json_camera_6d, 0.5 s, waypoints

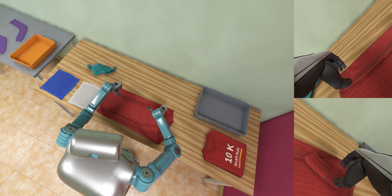R 124 124 1300, -8 43 90, 69 -62 37, 44, tips 15 17 124, 21 76 125, 4 76 125. L -262 -74 1361, -8 44 90, -44 79 -43, 37, tips 15 -21 124, 21 -73 125, 4 -73 125. Base. Camera 1296, 8 -44 -90
{"right": {"position": [0.124, 0.124, 1.300], "rotation": [-0.719, -0.650, 0.247, 0.690, -0.625, 0.366], "gripper": 0.044, "thumb": [0.015, 0.017, 0.124], "index": [0.021, 0.076, 0.125], "middle": [0.004, 0.076, 0.125]}, "left": {"position": [-0.262, -0.074, 1.361], "rotation": [0.896, 0.426, -0.126, -0.436, 0.792, -0.426], "gripper": 0.037, "thumb": [0.015, -0.021, 0.124], "index": [0.021, -0.073, 0.125], "middle": [0.004, -0.073, 0.125]}, "base": [0.000, 0.000, 0.000]}

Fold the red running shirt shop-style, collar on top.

{"right": {"position": [0.122, 0.123, 1.299], "rotation": [-0.719, -0.649, 0.248, 0.690, -0.625, 0.365], "gripper": 0.044, "thumb": [0.015, 0.017, 0.124], "index": [0.021, 0.076, 0.125], "middle": [0.004, 0.076, 0.125]}, "left": {"position": [-0.264, -0.074, 1.362], "rotation": [0.896, 0.425, -0.128, -0.436, 0.792, -0.427], "gripper": 0.037, "thumb": [0.016, -0.021, 0.125], "index": [0.021, -0.073, 0.125], "middle": [0.004, -0.073, 0.125]}, "base": [0.000, 0.001, 0.001]}
